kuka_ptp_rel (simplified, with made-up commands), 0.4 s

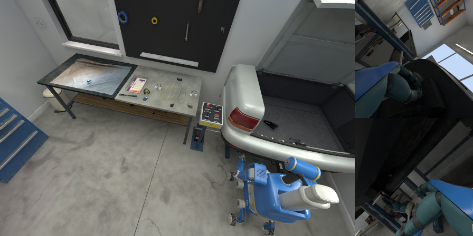R joints -26 18 -35 123 85 -15 6, 346 46 97, 12 99 0, 99 -12 0, 96, tips 15 -12 123, 21 106 124, 4 106 125. L joints 9 4 -20 70 48 104 95, 450 245 168, -1 5 100, -27 -96 4, 9, tips 15 -34 125, 24 -57 126, 6 -59 124. Torso joints 109. Base. Camera -492 951 1705, 62 7 -78, 21 -98 8

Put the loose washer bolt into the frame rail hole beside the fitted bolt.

R: PTP_REL {A1 0.03, A2 -0.03, A3 0.01, A4 -0.05, A5 -0.12, A6 -0.01, A7 0.14}
L: PTP_REL {A1 0.30, A2 -0.18, A3 0.09, A4 -1.44, A5 0.16, A6 0.70, A7 0.83}
L: GRIP(7.0)
